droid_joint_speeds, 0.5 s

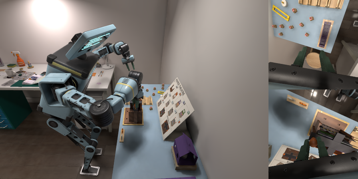R joints 117 40 -79 106 -88 100 -149, 491 -182 179, 0 0 -100, -57 82 0, 23. L joints 120 71 -75 128 -94 93 -36, 445 320 219, 31 0 -95, -95 5 -31, 38. Torso joints 398. Base. Camera 499 -947 778, -2 85 -53, 100 2 0

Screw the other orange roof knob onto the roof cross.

[-0.01, 0.00, 0.00, 0.01, -0.01, 0.00, -0.15, 0.82, 0.00, 0.00, 0.00, 0.00, 0.00, 0.00, 0.00, 0.65, 0.000, 0.000, 0.000, 0.000]
